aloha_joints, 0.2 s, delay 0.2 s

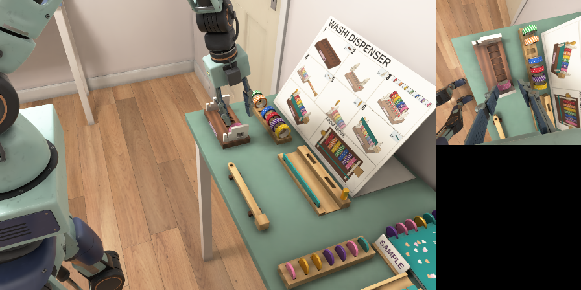R joints -17 42 11 107 -33 23 144, 523 201 91, 22 0 -97, 97 0 22, 52. Torso joints 442. Base. Camera 212 -503 672, 25 70 -67, 94 -34 0
[-0.290, 0.731, 0.187, 1.869, -0.580, 0.404, 2.509, 0.38, 0.442, 0.000, 0.000, 0.000]

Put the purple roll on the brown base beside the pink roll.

[-0.205, 0.841, 0.219, 1.639, -0.545, 0.480, 2.369, 0.39, 0.442, 0.000, 0.000, 0.000]
